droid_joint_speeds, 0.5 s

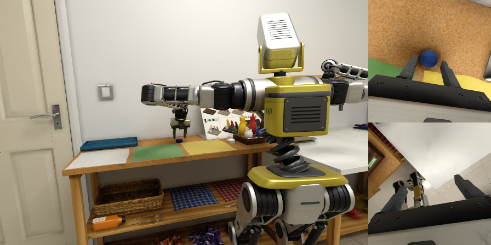R joints 101 94 -72 131 -70 112 -124, 260 -360 192, 0 0 -100, -26 -97 0, 110. L joints 103 73 -115 106 -107 62 -131, 478 386 38, 37 8 -93, 19 -98 0, 53. Torso joints 348. Base. Camera -730 395 301, 99 -3 -15, -4 -100 -4

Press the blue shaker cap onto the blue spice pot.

[0.00, 0.00, 0.00, 0.00, 0.00, 0.00, 0.00, 0.00, -0.09, -0.07, -0.02, -0.10, -0.02, -0.10, 0.01, 0.52, 0.000, 0.000, 0.000, 0.000]
